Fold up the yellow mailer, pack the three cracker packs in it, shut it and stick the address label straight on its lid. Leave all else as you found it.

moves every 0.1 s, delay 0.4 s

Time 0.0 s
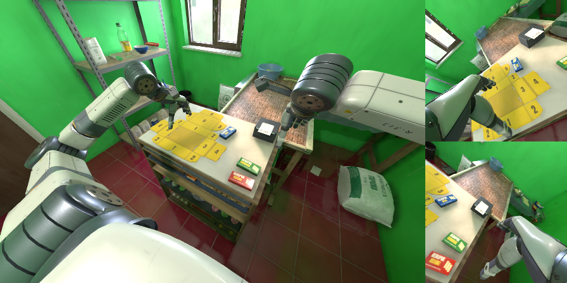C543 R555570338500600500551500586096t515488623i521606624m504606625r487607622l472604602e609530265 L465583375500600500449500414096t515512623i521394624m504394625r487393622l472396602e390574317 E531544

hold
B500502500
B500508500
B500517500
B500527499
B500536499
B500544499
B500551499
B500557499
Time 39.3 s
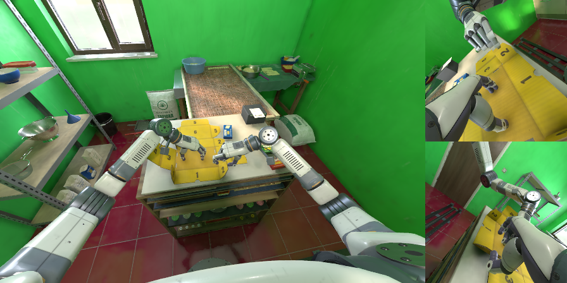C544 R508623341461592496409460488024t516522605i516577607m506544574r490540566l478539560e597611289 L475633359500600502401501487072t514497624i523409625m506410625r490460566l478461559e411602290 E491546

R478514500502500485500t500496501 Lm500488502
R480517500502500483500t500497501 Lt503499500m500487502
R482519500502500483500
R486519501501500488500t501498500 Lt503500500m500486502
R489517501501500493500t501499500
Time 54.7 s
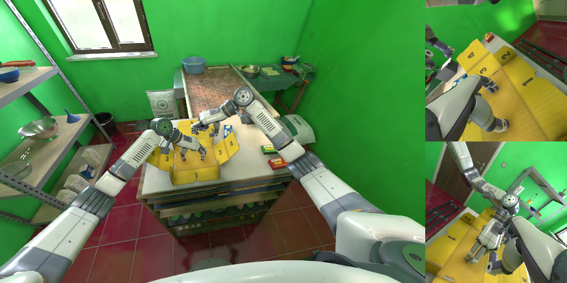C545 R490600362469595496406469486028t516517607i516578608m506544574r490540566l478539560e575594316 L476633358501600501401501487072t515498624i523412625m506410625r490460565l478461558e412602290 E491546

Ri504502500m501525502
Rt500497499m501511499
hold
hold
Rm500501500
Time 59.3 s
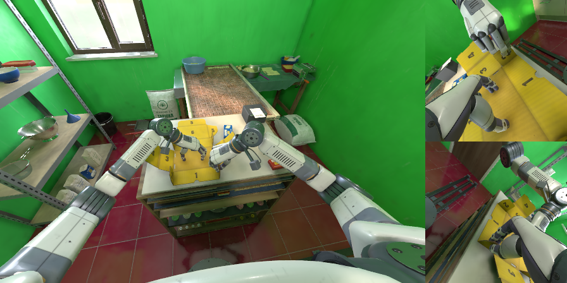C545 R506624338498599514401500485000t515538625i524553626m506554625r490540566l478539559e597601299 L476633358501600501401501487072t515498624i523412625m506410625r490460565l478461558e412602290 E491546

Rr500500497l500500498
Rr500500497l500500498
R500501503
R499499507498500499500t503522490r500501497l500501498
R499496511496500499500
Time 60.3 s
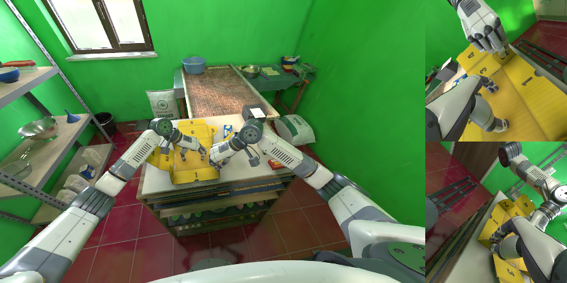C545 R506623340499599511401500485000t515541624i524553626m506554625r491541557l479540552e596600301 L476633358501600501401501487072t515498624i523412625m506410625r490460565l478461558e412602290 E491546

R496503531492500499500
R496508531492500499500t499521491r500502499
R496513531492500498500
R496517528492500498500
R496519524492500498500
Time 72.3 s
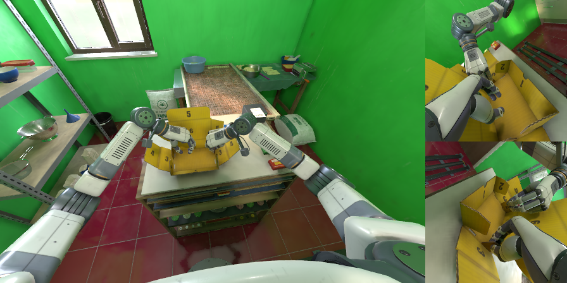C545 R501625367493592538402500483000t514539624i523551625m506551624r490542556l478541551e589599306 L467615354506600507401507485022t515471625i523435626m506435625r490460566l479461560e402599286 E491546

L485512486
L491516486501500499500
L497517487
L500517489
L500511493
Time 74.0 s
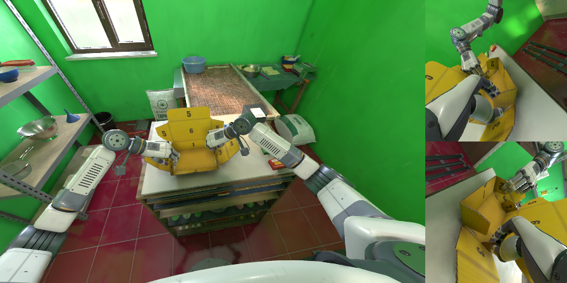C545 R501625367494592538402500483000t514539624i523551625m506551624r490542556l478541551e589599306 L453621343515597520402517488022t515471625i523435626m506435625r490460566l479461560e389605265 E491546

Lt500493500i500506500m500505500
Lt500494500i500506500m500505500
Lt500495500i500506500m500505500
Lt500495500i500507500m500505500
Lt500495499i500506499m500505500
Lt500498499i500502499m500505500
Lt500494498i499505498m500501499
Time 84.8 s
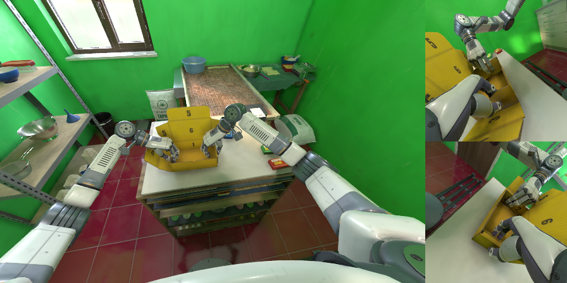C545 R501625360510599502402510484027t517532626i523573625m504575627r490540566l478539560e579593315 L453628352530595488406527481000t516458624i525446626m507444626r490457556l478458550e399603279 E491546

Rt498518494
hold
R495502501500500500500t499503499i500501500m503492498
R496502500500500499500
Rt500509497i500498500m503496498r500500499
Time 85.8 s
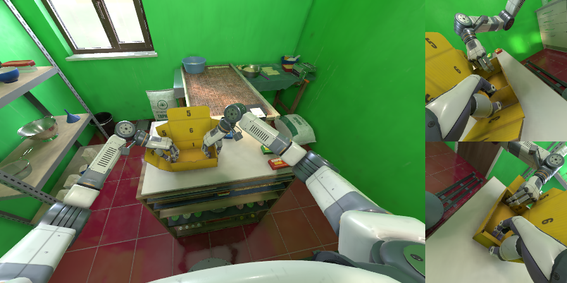C545 R502625359512599502402512484022t515534626i524572625m506570626r490540566l478539560e579593315 L453628352530595488406527481000t516458624i525446626m507444626r490457556l478458551e399603279 E491546

R501499501498500513500l500500498
R501499501498500514500t503527486r500500497l500500498
R501499501498500514500l500501498
R501499501497500513500r500501497l500501498
R501499502497501512500
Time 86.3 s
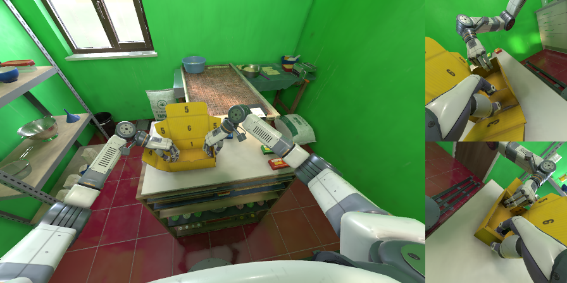C545 R502625359503600501401503484004t516545623i523564624m506564624r490541562l479540556e582595313 L453629351530595487406527481000t514457624i525447626m507442626r490457555l478458551e399603279 E491546

R502500502497501512500i499490496m500491496l500501498
R502499501498501510500r500501497
R501500501
Rt502523487i499487496m500488495l500501499
hold
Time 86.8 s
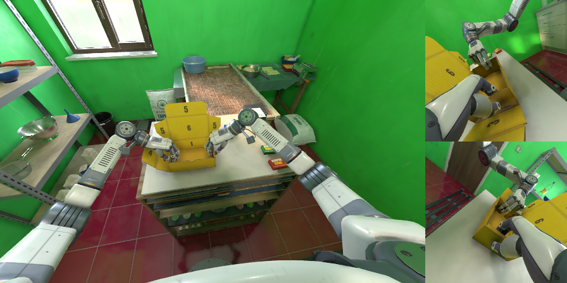C545 R502625359482598498403481484004t516546623i523565625m506565624r490542559l478541553e585599308 L453629351530594486406527481000t514457624i525447626m506442626r490457555l478458551e399603279 E491546

R499500501500500501500
hold
hold
R499505501t502521490i499488496m499488495 Lt504484494i497510496m499513494
R499509501t502518491m499489495 Lt505481492i496512495m499514492
R499511500t502517492i499490497m499490496 Lt505480492m499515492
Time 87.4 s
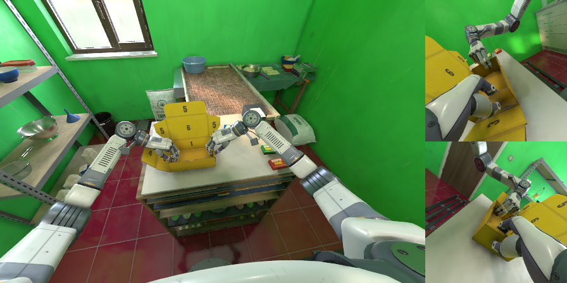C545 R503624359473596497405473485004t516548622i524567625m506567625r490543556l478542551e586601306 L453629351530594486406527481000t514457624i525447626m506442626r490457555l478458551e399603279 E491546

R498511500500500499500t501517492m499491497
R498515500t501516492i499491497m499492497
R498518501499499497500t501515493
R498519501499499495500t501517492i498493498m501492497
R497520500499500492500
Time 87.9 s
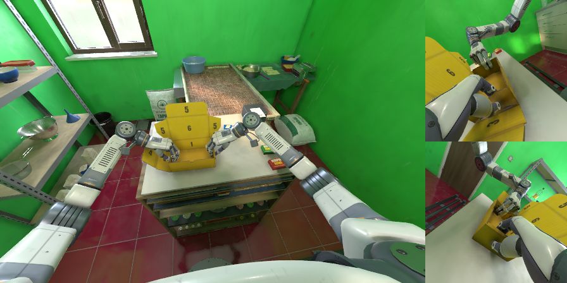C545 R503626360472596497405472485004t517547623i524566624m506566625r490543556l478542551e586602305 L453629351530594486406527481000t514457624i524447626m506442626r490457555l478458551e399603279 E491546

R497520500499500490500t501516493
R497521500498500489500
R496522500498500488500 L499508500501500500500
R496521500498500489500m499492497 L499507500502500501500
R497517500497499494500 L499507500502500501500t507480491
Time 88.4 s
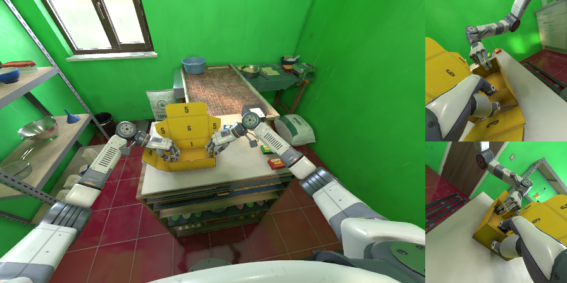C544 R503627361475597500404475484004t517548622i523567624m506567625r490543556l478542551e585602306 L452629352530595487406527481000t513457624i524448626m505442626r490457555l478458551e399603280 E491546

R498511500495499500500 L499506501502500501500
R499505500495499503500 L499506501503500500500
R499500500496499504500 L500505500503500500500
R498499500
L500505500
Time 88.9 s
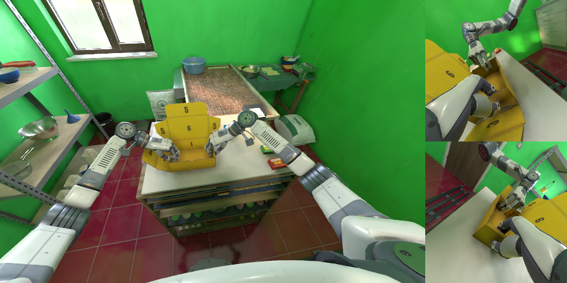C544 R502626361485599502402485485004t517548622i523567624m506567624r491542554l478542551e585600309 L452629352529595489405527481000t513457624i524448626m505442626r490457555l478458551e398604279 E491546

R498500500 L500506500499500500500
R498502500 L500507500497500500500
R498506500500500498500 L500508501496500500500
R498511500500500497500 L500508501496499500500
R498514500500500496500
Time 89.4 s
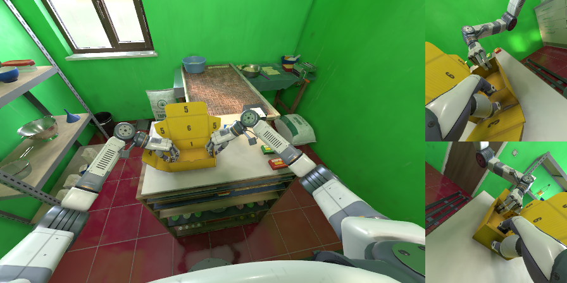C545 R503625359479598498403479484004t517548623i523567625m506567625r490543555l478542551e585600307 L453629351529595492405527483000t514457623i524448626m505442626r490457555l478458551e398604277 E491546

R497519500499499494500
R497523500499499493500
R498527500498499493500
R498528499e498502500
hold
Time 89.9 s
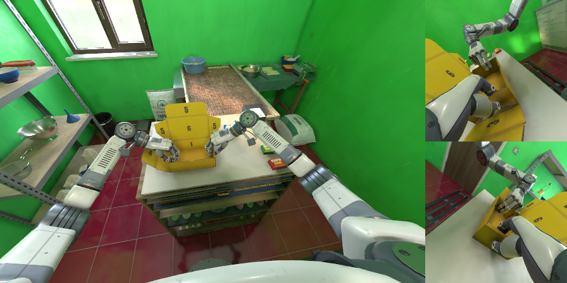C545 R503626360481598499403481485004t517548623i523567625m506567625r490542555l478542551e585600307 L452629351529595488406527481000t514457623i524448626m505442626r490457555l478458551e398604279 E491546

hold
R498528499 Lt508480492i497512495
hold
hold
L498507501501500501500
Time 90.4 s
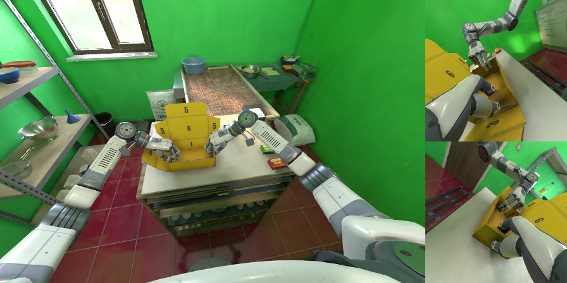C544 R502626361483599502403484484004t517548623i523567624m506567624r491542554l478542551e585599309 L452629352529595489406527481000t513457623i524448626m505442626r490457555l478458551e398604280 E491546

L497506500504500501500
L496506499506501501500
L496505499507501501500
L496504500507500501500
L496504500507500501500
L496503500507500501500
L496502500507501501500i497514494
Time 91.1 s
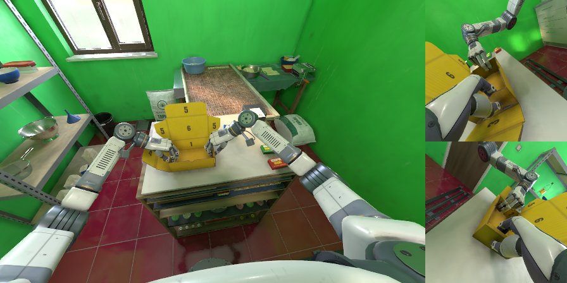C544 R502626361483599502403484484004t517548623i523567624m506567624r491542554l478542551e585599309 L452629352528596493405527483000t514457624i524447626m505443626r490457555l478458551e397605278 E491546

hold
hold
L498505502500500500500i494516493
hold
hold
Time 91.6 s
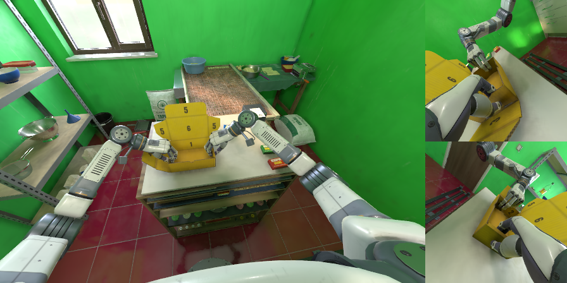C544 R502626361483599502403484484004t517548623i523567624m506567624r491542555l478542551e585599309 L451628351526596505405527486000t515458624i525447626m505444626r490457555l478458551e395606273 E491546

Li496515493
hold
R499526500t500513494i500495499m500493498r499501501 Lt505482493i497514495m501511494
R499523500t500511495m500494498 Lt505484494i498513496m501510495
R499519501496499496500t499509496i500496499m500495498 Lt504485494i498512495m500509495
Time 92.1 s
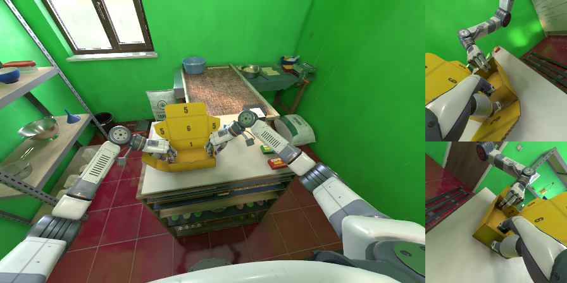C544 R502626361483599502403484484004t517548623i523567624m506567624r491542555l478542551e585599309 L450628351526596507405527487000t515458624i523446626m505445625r490457555l478458551e394606273 E491546

R499516501 Lt504486495m499507496
R499512501496499497500t499508497i499497500m499495499 L499505502498500500500t503487495i496512495
R499508502t499507497 L499505502495500499500t503487496
R499507502 L499505502493500499500t503488496i496511496
Rm500495498 L498505502492500499500
L498504501492499499500
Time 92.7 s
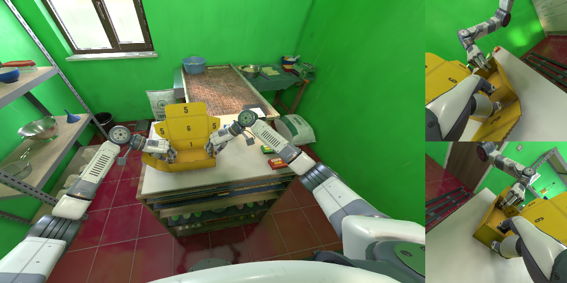C545 R502626361484599501403484483005t517548622i524568625m507568624r490542554l478542551e585599309 L450628351526596507405527487000t516458624i525446626m507444625r490457555l478458551e394606272 E491546

L499504501492499499500m499507497
Rt499506498i500497499m500496499 L499504501494500499500
hold
hold
L500504500499500500500
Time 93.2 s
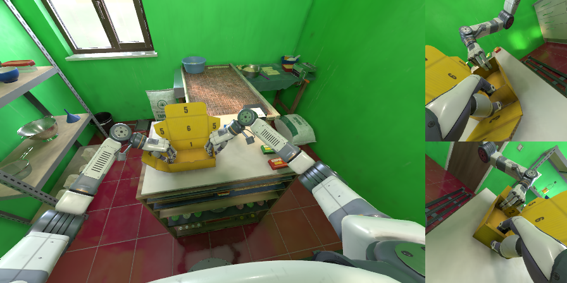C545 R503626360485599499403485483005t517548623i523568625m506568625r490542554l478542551e585598309 L450628350528596496405527483000t516458624i524446627m507444625r490457555l478458551e396605275 E491546

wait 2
Rt500509496i499495499m499494498 L499505501497500500500t504486495i497512495
Rt501515493i499492498m499491497 L499505501496500499500t504480492i496515494m499510495r500500501
Rt501516493 L499505501495500499500t504479491i496516493
Ri499492498 L499505501494500499500i497516494m499511495
R499510502m500491497
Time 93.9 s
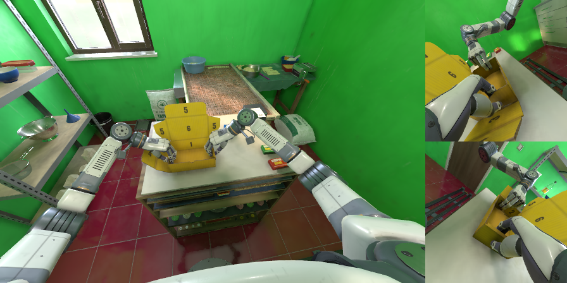C545 R503626360485599499403485483005t517548623i524568625m507568625r490542555l478542551e585598309 L450628350528596493405527482000t515458624i524445627m507444625r490457555l478458551e396604276 E491546

R499513502499499498500
R499517501499499497500
R499519501
R499520501498500494500
R498521501498500491500
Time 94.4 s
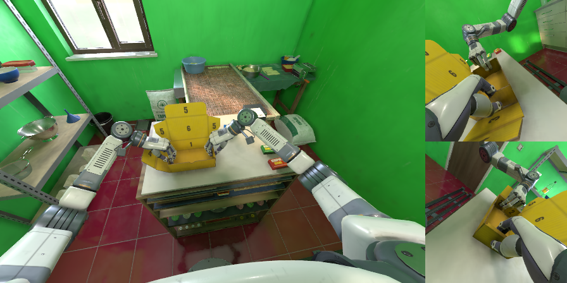C545 R502626361485599499403485483004t517549623i523568625m506568625r490543555l478542551e584598309 L450628351529595489406527481000t515458624i524446627m507445625r490457556l478458551e397603278 E491546

R498522501498500490500 L499507502
R498523501498500490500
R498524501498500489500
R498525501498500489500
R498525501497500491500
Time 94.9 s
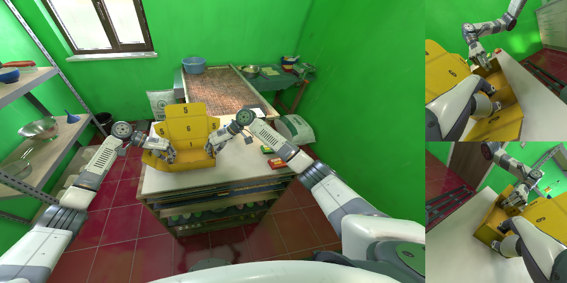C544 R502626361489599502402489482004t517549623i523568625m507568625r490542554l478542551e584598311 L450628351529595488406526481000t515458624i524446627m507445625r490457556l478458551e397603278 E491546

hold
hold
L499506502t504484494i497512496m499507497r500500499
R499524501 Lt501494498i499504499m500502499r500500499
R499523501 L499505502t500501500i500499500m500499500r500500501
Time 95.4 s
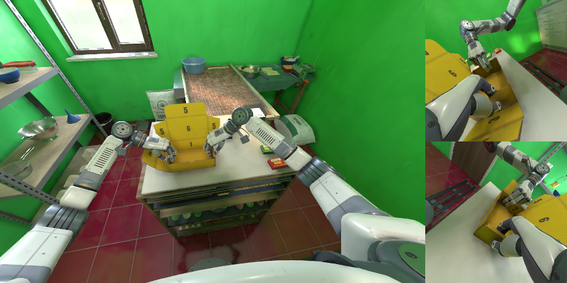C544 R502626362497600504401497483004t518549623i523568625m507568625r490542552l478542551e582596313 L450628351529595488406526481000t515458624i524446627m507445625r490457556l478458551e397603279 E491546

R499522501 L498504502t500502500i500495501m500496500r500500501
R499521501 Lt501504500i500494500m500495500
R499520501 L498503503t501517499i499483498m500487499r500500503l501502504
L499503503t501525500i499479498m500480500r500502506l501503506
L499500503499500501500t500520500m500483500r500501504
L499488503502500507500t500512500r500500503l500503506
L499474503505501513500t500506500i500498500r500500502l500501505
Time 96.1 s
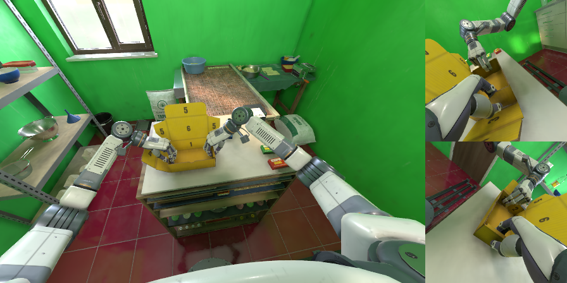C544 R502626361497600503401498483004t518549623i523568625m507568625r490542552l478542551e582596313 L450627351529595487406526481005t514461624i524441628m506442625r490457557l478458551e397603279 E491546

L499466503508501516500t500502500l500500502
L497466502508501515500r500500502
L487469501507501511500t500499500r500500502l500499500
L475473500505501506500r500501501
L460479498503500498500r500501501
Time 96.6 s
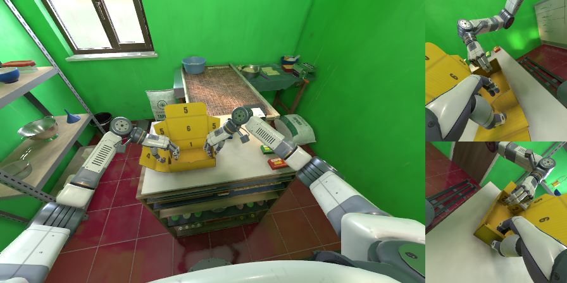C544 R502626361497600503401498483004t518549623i523568625m507568625r490542552l478542551e582596312 L450622350521597490404519482049t515485624i523421626m507421625r490458563l479462559e395601280 E491546

L451487497502500492500
L449496497501500487500r500501501
L453502497502500485500
L459508497502500483500
L463511498502500482500
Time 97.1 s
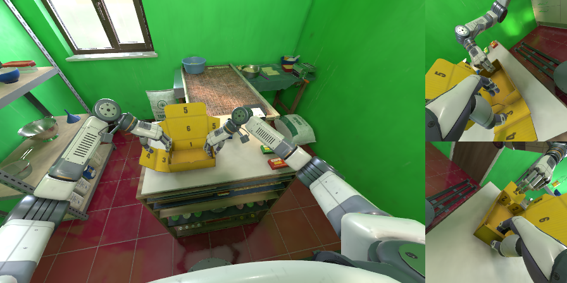C544 R502626361497600503401498483004t518549623i523568625m507568625r490542552l478542551e582596312 L441606349506600502401506484049t515485624i523421626m507421625r490459565l478461560e388593280 E491546

L465515499502500481500
L468515499502500483500
L478511500501500489500
hold
L499503504500500499500
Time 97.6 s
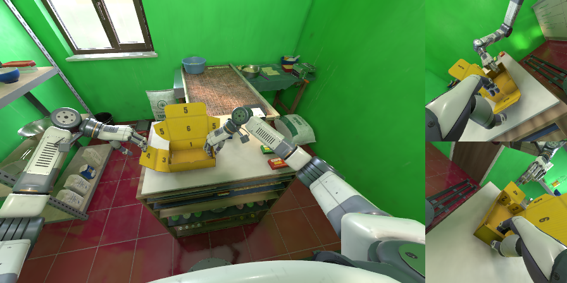C544 R502626361497600503401498483004t518549623i523568625m507568625r490542552l478542551e582596312 L420606346531595506406532485049t515485624i523421626m507421625r490460566l478461560e381595269 E491546

hold
hold
L494511503
L490521502
L492536503499501500500
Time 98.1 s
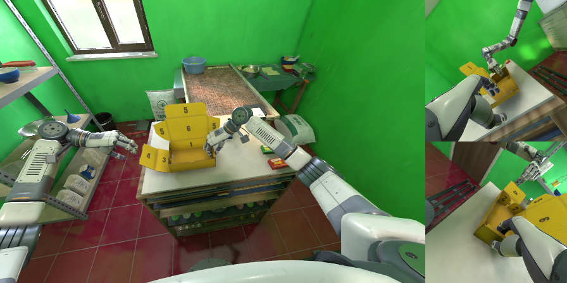C544 R502626361497600503401498483004t518549623i523568625m507568625r490542552l478542551e582596312 L413609345546588508413547486049t515485624i523421626m507421625r490460566l478461560e381597265 E491546

L501541504e506508498
L520523507
L535498509
L544487510500500499500
L544488510500500498500
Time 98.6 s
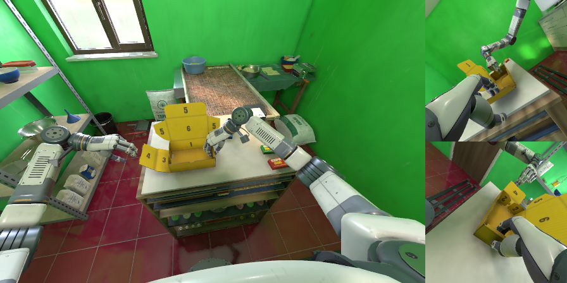C544 R502626361497600503401498483004t518549623i523568625m507568625r490542552l478542551e582596313 L410616345547588508413547486049t515485624i523421626m507421625r490460566l478461560e382599265 E491546

L542489510500500495500
L542488511501500492500
L538493510501500491500
L532499509501500492500m499499500
L526509507500500493500
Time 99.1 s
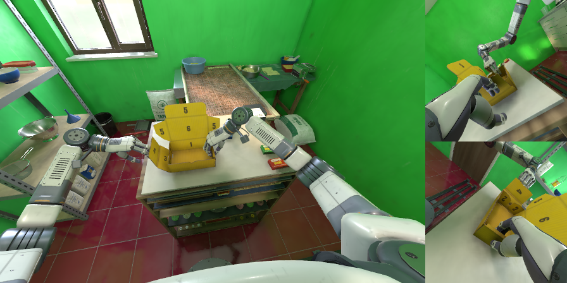C544 R502626361497600503401498483004t518549623i523568625m507568625r490542552l478542551e582596312 L426617347548588508414548487049t515485624i523421626m507422625r490460566l478461560e386603266 E491546

L523516507500500494500
L521519507
L520517507500499501500i501498500m501500500
L514515506499499506500
L508511505498500509500e496495504
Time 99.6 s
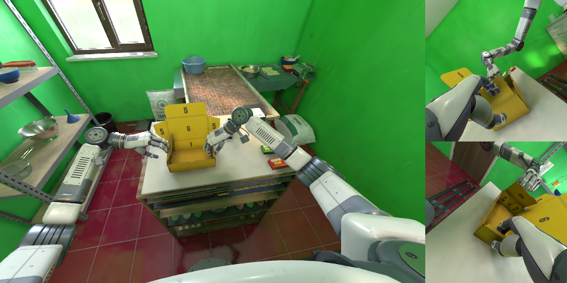C544 R502626361497600503401498483004t518549623i523568625m507568625r490542552l478542551e582596312 L445614350558581509420559488049t515485624i523422626m506421625r490460566l478461560e394608269 E491546

L504509505498500511500m500500501
L504509504498500512500
L504512504497500515500
L504514504496500517500i499501500
L502513504497500517500
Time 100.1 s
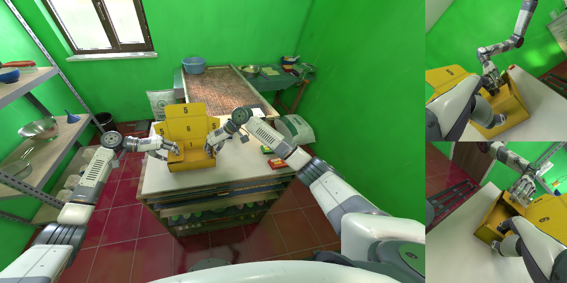C544 R502626361497600503401498483004t518549623i523568625m507568625r490542552l478542551e582596313 L453620352555583509418556487049t515485624i524421625m507421625r490460566l478461560e398610270 E491546

L499510504497500515500
L497506504497500515500t500499500
L496503504497500516500m500501500
L496501503497500517500
L495500503497500517500
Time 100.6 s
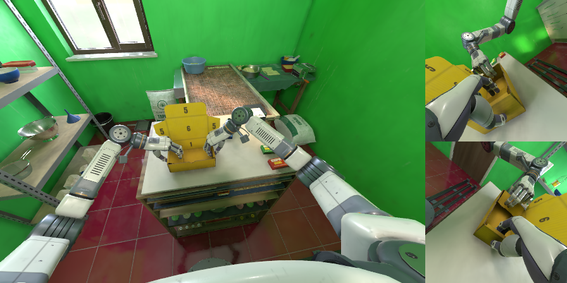C544 R502626361497600503401498483004t518549623i523568625m507568625r490542552l478542551e582596313 L454624352533594506407533485050t515486624i523421625m506421626r490460566l478461560e396606274 E491546

L497499503497500517500
L498500503497500516500
L499501503498500511500
Li501502499m500503499
hold
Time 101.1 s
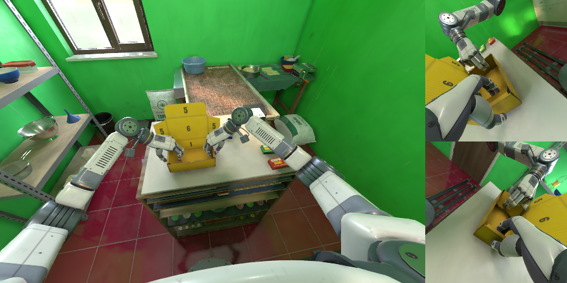C544 R502626361497600503401498483004t518549623i523568625m507568625r490542552l478542551e582596313 L452625352505600501401505484050t515485624i523420626m506420626r490460566l478461560e395600280 E491546

hold
Li500501500
Lt501487500i497500501m498499500
Lt500490501i497504501m498505500
L498503504t500490501i499504501m497504502
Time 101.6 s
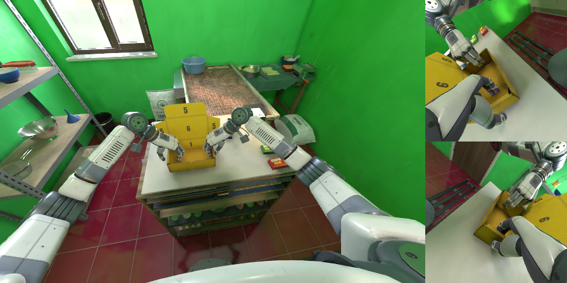C544 R502626361498600503401498483004t518549623i523568625m507568625r490542552l478542551e582596313 L452624351489599499402489484049t515485624i524421625m506420625r490460566l478461560e396597284 E491546

Lt501490500i501509499m498504501
Lt502488500i502508499
Lt502488499m500502500
Lt501485497i500506499m499502500
Lt501483496
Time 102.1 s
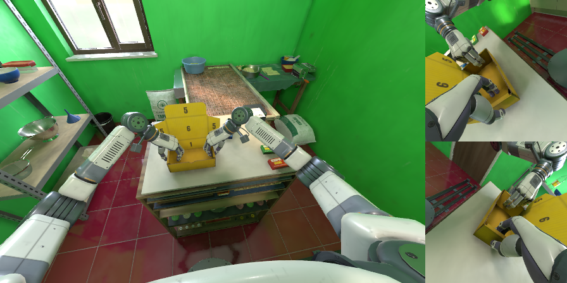C544 R502626361498600503401498483004t518549623i523568625m507568625r490542552l478542551e582596313 L452624351490599499402490484036t515474625i522423626m504423627r490460566l478461560e396597284 E491546

Lt500482495m499503500
Lt499482495
Lt499482495m499503500
Lt498482495
hold
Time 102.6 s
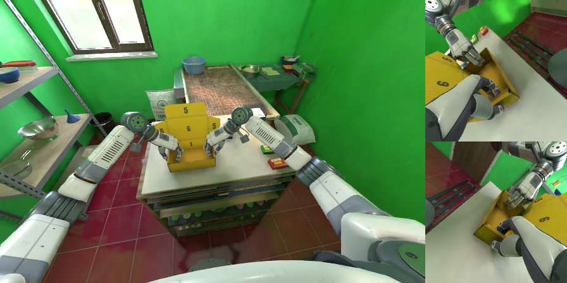C544 R502626361498600503401498483004t518549623i523568625m507568625r490542552l478542551e582596313 L451624352489599499402489484025t516466626i524427625m502425627r490460566l478461560e396597284 E491546

hold
L502503504499500500500t500490497i500502500m505505498
L502504504499500501500t502478492i499507499m505511496r500499498l501500498
Lt503467486i498513497m503516494r500500497l501500497
L502503504500500500500t504463482i498514496m500515494r500500497
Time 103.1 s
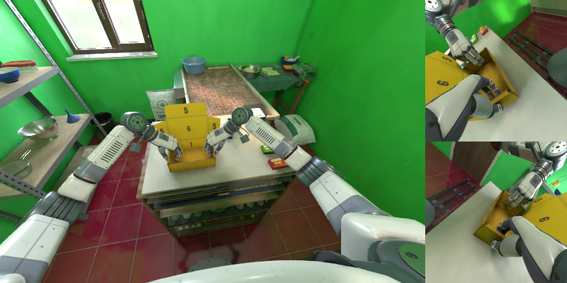C544 R502626361498600503401498483004t518549623i523568625m507568625r490542552l478542551e583596313 L451624351489599499402489484022t515464626i524428625m501426627r490460566l478461560e396597284 E491546

L503503504500500496500t504463482m500510496r500500497l501500497
L502502504501500493500r500500497
L502501503501500489500t504466483i500509498m500509497r500500497l500500498
L502501503502500487500r500500497l500500498
L502501504502500486500l500500498
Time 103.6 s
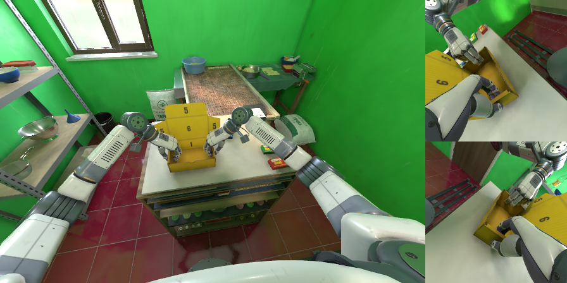C544 R503626361498600503401498483004t518548623i523568625m507568625r490542552l478542551e583596313 L451624351488599499402488484013t516461625i523434624m505434624r490460563l479461557e396596284 E491546

L502500504502500486500r500499497l500499498
L503500504502501486500t504468484i499506498l500499498
L503500504502501486500
L503500503502500487500t504470485r499499499l500499499
L503499503502500488500l500499499
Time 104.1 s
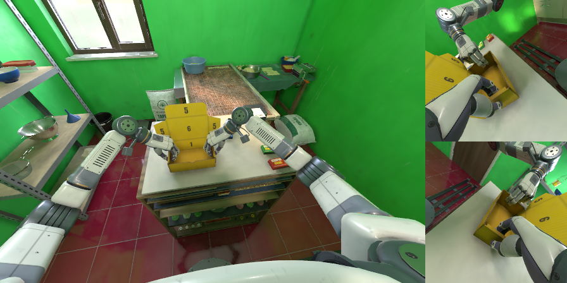C544 R503626361498600503401499483004t518548623i523568625m507568625r490542552l478542551e583596313 L450624351505600501402506483005t516457624i523438624m506437623r491460559l479461554e394599279 E491546

L504500504501500491500r499499499
Lr500499499l500499499
Li499507497r500498499
L506500504
hold
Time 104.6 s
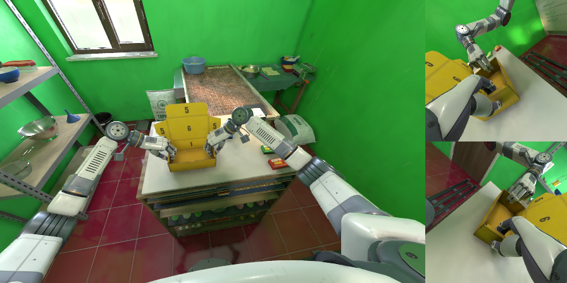C544 R503626361498600503401498483004t518548623i523568625m507568625r490542552l478542551e583596312 L449624351525597505405525484004t516456624i523436624m506436624r490459557l478459551e393603274 E491546

hold
L503503504500501502500t504473487i500506499m499506498
L501507503499501505500t504475488i500505499m499505498
L502510503499500505500t504477489m499505498
L503513503499500503500t504479490m500505498
L503517503499500502500t504481491
L503520503499500502500i499506498
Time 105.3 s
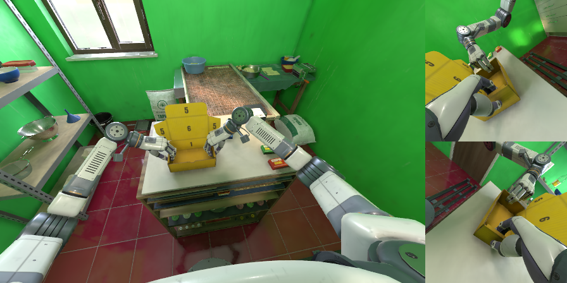C544 R503626361498600503401498483004t518548623i523568625m507568625r490542552l478542551e583596312 L449625351524597504404524484004t516455624i524435624m505435625r490457556l478458551e393604274 E491546

L504521503498500504500t501483492i498506498m501508497
L505519503497500506500
L505520503496501508500
L505521503496501509500m500508497
L505523503496501509500
